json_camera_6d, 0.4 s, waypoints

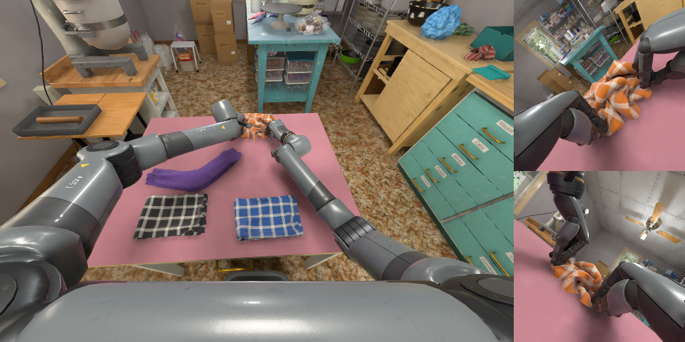R 53 -176 813, -29 4 96, -31 -95 -5, 0, tips 15 45 123, 24 50 125, 6 49 126, -13 47 121. L -81 -181 807, -2 53 85, -21 83 -52, 0, tips 14 -45 123, 24 -50 125, 6 -51 125, -13 -48 121. Base. Head 0 54. Camera 695, 0 -58 -81
{"right": {"position": [0.053, -0.176, 0.813], "rotation": [-0.905, 0.310, -0.290, -0.308, -0.950, -0.055], "gripper": 0.000, "thumb": [0.015, 0.045, 0.123], "index": [0.024, 0.050, 0.125], "middle": [0.006, 0.049, 0.126], "ring": [-0.013, 0.047, 0.121]}, "left": {"position": [-0.081, -0.181, 0.807], "rotation": [0.978, 0.189, -0.090, -0.208, 0.827, -0.522], "gripper": 0.000, "thumb": [0.014, -0.045, 0.123], "index": [0.024, -0.050, 0.125], "middle": [0.006, -0.051, 0.125], "ring": [-0.013, -0.048, 0.121]}, "base": [0.000, 0.000, 0.000], "head": [-0.001, 0.949]}

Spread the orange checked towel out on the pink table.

{"right": {"position": [0.052, -0.177, 0.813], "rotation": [-0.905, 0.310, -0.291, -0.308, -0.950, -0.055], "gripper": 0.000, "thumb": [0.022, 0.078, 0.105], "index": [0.022, 0.028, 0.114], "middle": [0.006, 0.037, 0.119], "ring": [-0.013, 0.048, 0.121]}, "left": {"position": [-0.079, -0.182, 0.805], "rotation": [0.999, 0.053, -0.001, -0.045, 0.827, -0.560], "gripper": 0.000, "thumb": [0.016, -0.040, 0.124], "index": [0.024, -0.054, 0.125], "middle": [0.006, -0.054, 0.125], "ring": [-0.013, -0.054, 0.121]}, "base": [0.000, 0.000, 0.000], "head": [-0.001, 0.947]}
